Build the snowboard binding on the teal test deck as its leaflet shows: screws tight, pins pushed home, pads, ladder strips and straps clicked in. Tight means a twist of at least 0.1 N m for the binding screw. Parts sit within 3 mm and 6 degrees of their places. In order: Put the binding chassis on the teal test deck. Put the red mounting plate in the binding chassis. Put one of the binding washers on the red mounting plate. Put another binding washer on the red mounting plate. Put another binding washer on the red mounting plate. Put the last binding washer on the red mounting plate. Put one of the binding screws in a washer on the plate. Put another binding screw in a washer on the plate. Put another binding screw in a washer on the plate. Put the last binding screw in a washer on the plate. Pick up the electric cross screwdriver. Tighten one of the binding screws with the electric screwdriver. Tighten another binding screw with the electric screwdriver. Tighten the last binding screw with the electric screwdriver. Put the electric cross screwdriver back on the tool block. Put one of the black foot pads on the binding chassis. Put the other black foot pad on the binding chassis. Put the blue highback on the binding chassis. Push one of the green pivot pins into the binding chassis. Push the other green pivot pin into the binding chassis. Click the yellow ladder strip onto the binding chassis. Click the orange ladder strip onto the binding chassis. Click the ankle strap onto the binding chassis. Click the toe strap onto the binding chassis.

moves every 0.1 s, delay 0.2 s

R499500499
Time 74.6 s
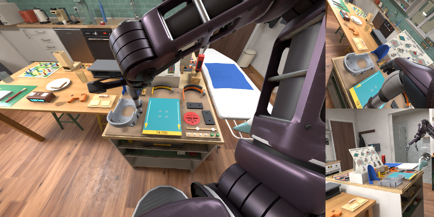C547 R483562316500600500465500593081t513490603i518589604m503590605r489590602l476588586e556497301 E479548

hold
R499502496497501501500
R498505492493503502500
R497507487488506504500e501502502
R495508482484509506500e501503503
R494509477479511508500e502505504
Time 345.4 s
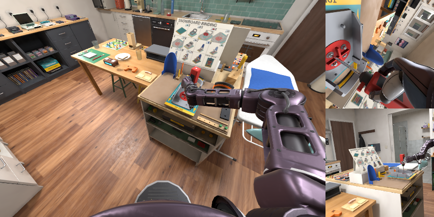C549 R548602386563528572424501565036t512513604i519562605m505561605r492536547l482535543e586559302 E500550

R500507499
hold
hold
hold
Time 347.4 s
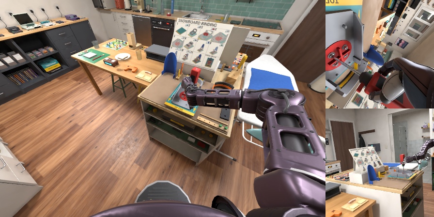C549 R548603386563529573424501565036t512511605i519560604m505560604r492536547l482535543e586560302 E500550

Ri500494500m500491499
hold
hold
R500501501499498500500
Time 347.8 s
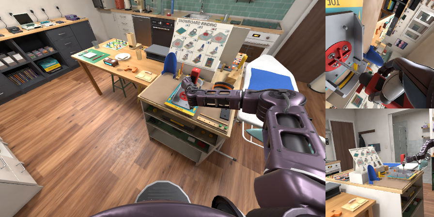C549 R548603386561529573423501564037t511509605i520558604m504558602r492536547l482535543e586560301 E500550

R501498500499494500500
R501497500499493500500e507493496
R501498500500493500500i498492499m500490498
R500498500500492500500
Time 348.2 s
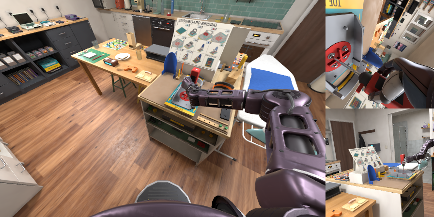C549 R548602385557529577420501559037t512510605i521559605m504559603r492536547l482535543e588559300 E500550

R499497499500493500500t505531492i498490498m500488497
R499496499500496500500
R498495499i499488497m499486495
R498494499
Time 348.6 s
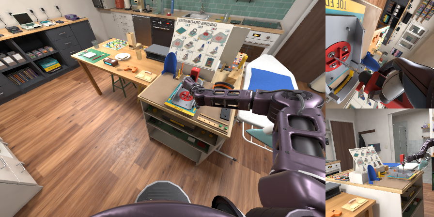C549 R548602385548529583413502550036t514512605i520561606m505561605r492536547l482535543e591557297 E500550

hold
R498495498
Rt498529492i498486497m500487496
hold
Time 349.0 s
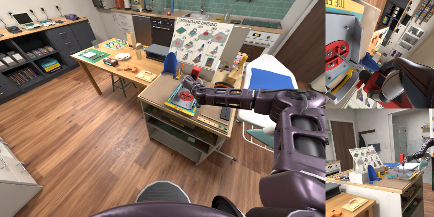C549 R548601385547529583413502549036t518513605i521562606m504560605r492536547l482535543e592556296 E500550

hold
hold
R499493499t497528492
R500489500501501500500
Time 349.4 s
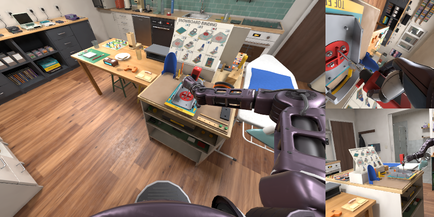C549 R548601385547530583413502549036t517513605i520563606m504561605r492536547l482535543e592556296 E500550

R502489504502504499500
R504492510502508499500t497528492
R505495515502511498500
R506497515502513498500
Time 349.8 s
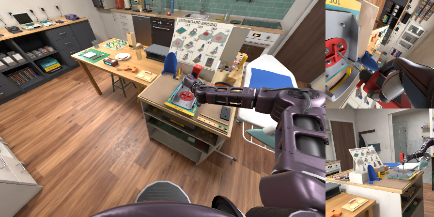C549 R549598386549528582414501551036t516513605i520562606m504561605r492536547l482535543e592555297 E500550

R504500511502510498500
R502501505502505499500t497528493i499486497
R501501501501502499500
hold
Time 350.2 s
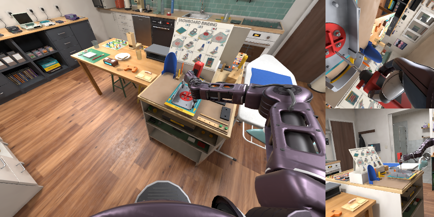C549 R552597392562525574423502564036t515513605i520562606m504561605r492536547l482535543e586556301 E500550

hold
hold
hold
R497501498503500498500
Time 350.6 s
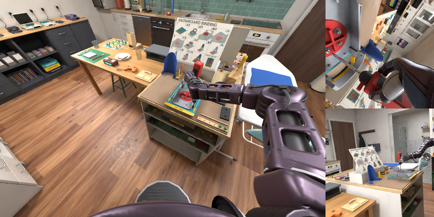C549 R552598393564524573424502565036t512512605i520562606m504561605r492536547l482535543e585557302 E500550

R496503497506500496500e495506503
R497501498505500497500
hold
R500498498501500499500
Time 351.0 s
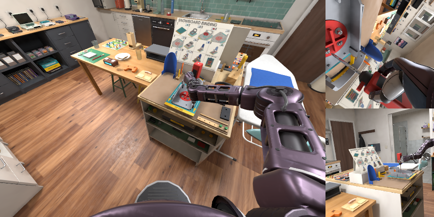C549 R552599392564520574424502566036t512512605i520561606m504561605r492536547l482535543e584558302 E500550

hold
hold
R498501495
R497503491
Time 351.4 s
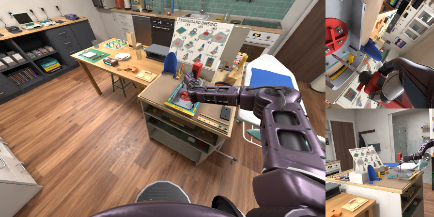C549 R552598392565517574424501565036t512512605i520561606m504561605r492536547l482535543e584558302 E500550

R498502494t501529492i499488497m500486495
R499501499
R499501502
R499501502
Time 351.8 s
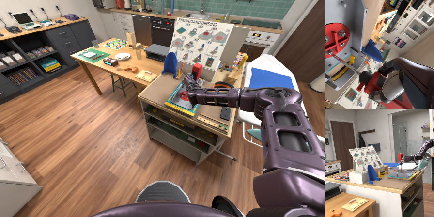C549 R552600390565517574424501565036t512512605i520561606m505561605r492536547l482535543e584559302 E500550

R500500502
R500500502
hold
hold
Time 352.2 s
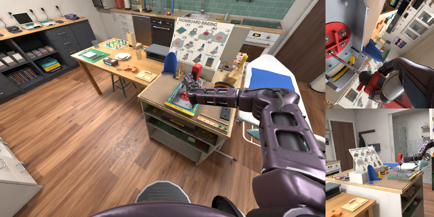C549 R552601392565517574424501565036t512513605i521562606m505561605r492536547l482535543e584560302 E500550

R499501499
R499503499
Rt503528493
hold
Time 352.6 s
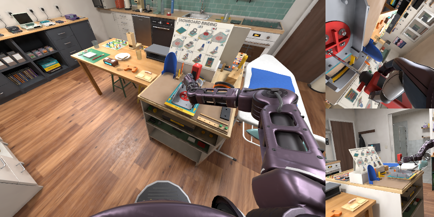C549 R552601392565517574424501565036t511513605i521561606m505561605r492536547l482535543e583560302 E500550

hold
hold
Ri498487497
Rt504529493
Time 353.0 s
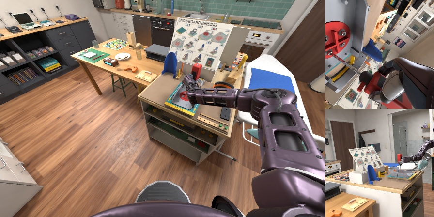C549 R552601393565517574424501565036t511513605i520562606m505561605r492536547l482535543e583560303 E500550

hold
hold
hold
hold
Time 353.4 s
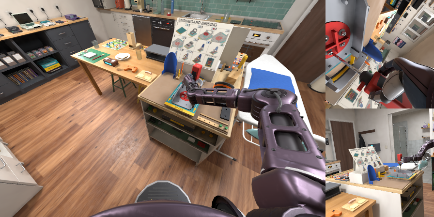C549 R552601393565517574424501565036t512513605i519562606m504561605r492536547l482535543e583560303 E500550

hold
R499502498
R499503498
R499505499
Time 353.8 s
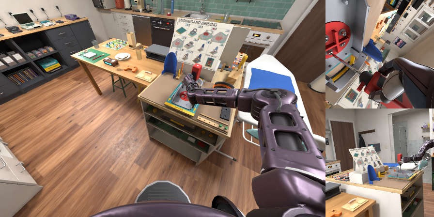C549 R552601393565517574424501565036t512513605i519562606m504561605r492536547l482535543e583560303 E500550

R500506499
R500506499
Rt506529492
R500506500
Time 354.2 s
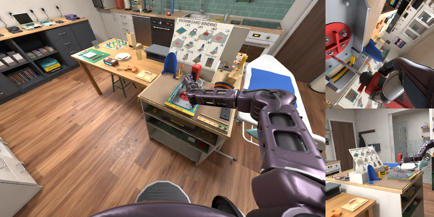C549 R552601392565516575424501565036t510513605i519561606m504561605r492536547l482535543e583561303 E500550

hold
hold
hold
hold
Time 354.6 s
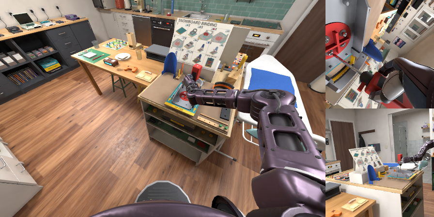C549 R552602393565516575424500565036t511513605i519562606m504561605r492536547l482535543e583561303 E500550

Rt507529493
hold
hold
R499506499
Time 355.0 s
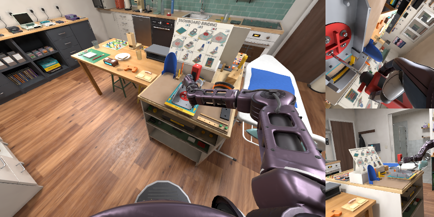C549 R552602393565516575424501565036t511513605i519562606m504561605r492536547l482535543e583561303 E500550

hold
R499506500
R500506500
hold
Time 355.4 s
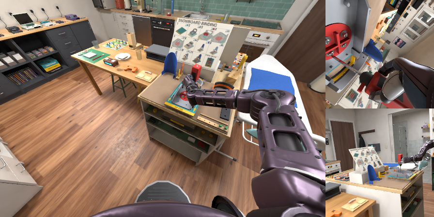C549 R552602392565516574424501565036t511512605i519561606m504561605r492536547l482535543e583561303 E500550

Rt508529492
hold
hold
R499506500
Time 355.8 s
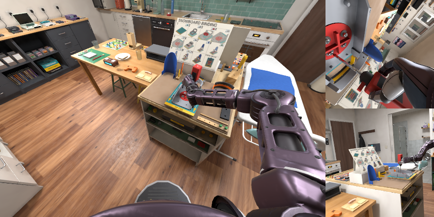C549 R552602393565516575424501565036t512512605i519561606m504561605r492536547l482535543e583562303 E500550

R499506500
hold
hold
hold
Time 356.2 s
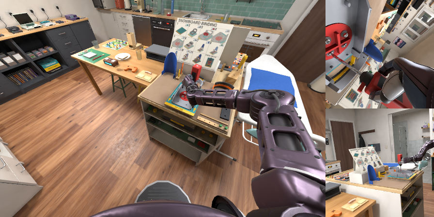C549 R552602393565516574424501566036t511513605i519561606m504561605r492536547l482535543e583562303 E500550

hold
hold
R499506500
R499506500
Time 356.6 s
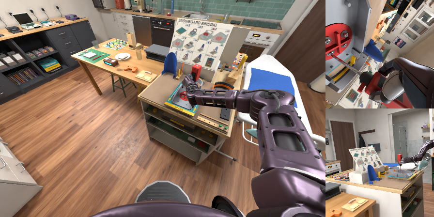C549 R552602393565516574424501566036t511513604i519561606m504561605r492536547l482535543e583562303 E500550

hold
Rt509529492
hold
hold
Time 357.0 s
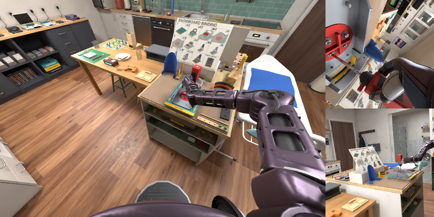C549 R552603393565516574424501565036t512513605i519561606m504561605r492536547l482535543e583562303 E500550

hold
hold
R499505500
hold
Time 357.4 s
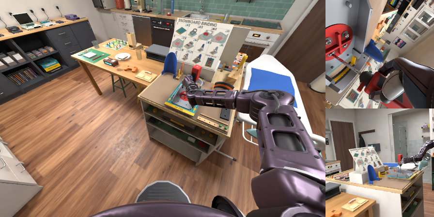C549 R552603393565517574424501565036t512512605i519561606m504561605r492536547l482535543e583562303 E500550

hold
hold
hold
hold
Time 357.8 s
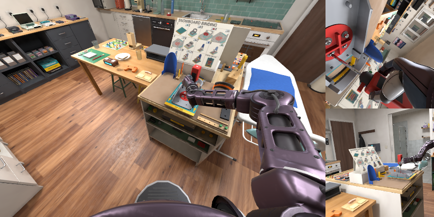C549 R552603393564516575424501565036t511512605i519561605m504561605r492536547l482535543e583562303 E500550

hold
hold
hold
R501504498t510530492i499489497m500488497
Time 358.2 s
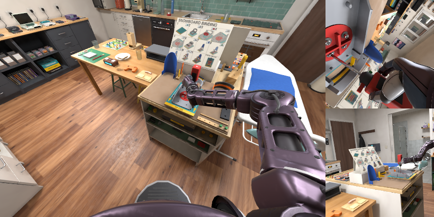C549 R552603393563517576423501564036t511511605i519560605m505560604r492536547l482535543e583562303 E500550

hold
R501502498499500500500
R501500498499497500500
R501499497500495501500
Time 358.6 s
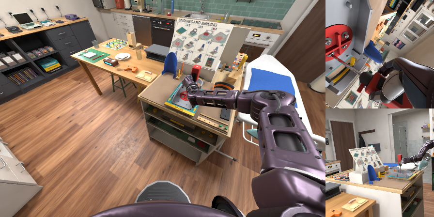C549 R552603393562517577422501563036t512511605i519560605m505560604r492536547l482535543e584562302 E500550

R501499497500494501500
R501499498500494500500t507531491
R500499498500494500500
R499498499
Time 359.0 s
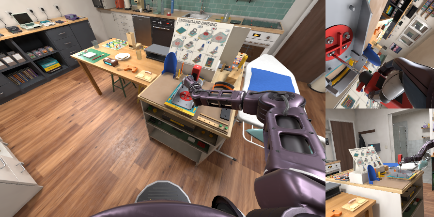C549 R552602392555518582417501556036t514512605i520561605m505560604r492536547l482535543e587561300 E500550

R499496499
R498495499t505529492i498487497
R498495499e500496501
R498495499e500496500
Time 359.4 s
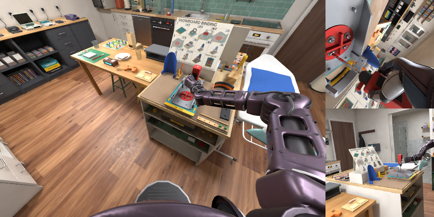C549 R552602392552518584415502552036t515512605i520561605m505561605r492536547l482535543e589560299 E500550

Re500499500
hold
Rt502529492m499487496
hold
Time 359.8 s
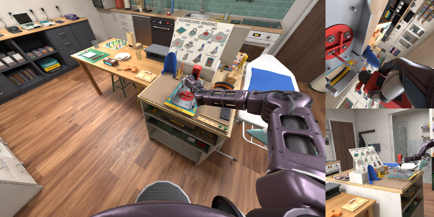C549 R552602391552518584415502552036t516512605i520561605m505561605r492536547l482535543e588559298 E500550

R498496498501498501500
R498496498501496501500
R499498497501496500500
R501501498500496500500t499529492
R500500499500497500500
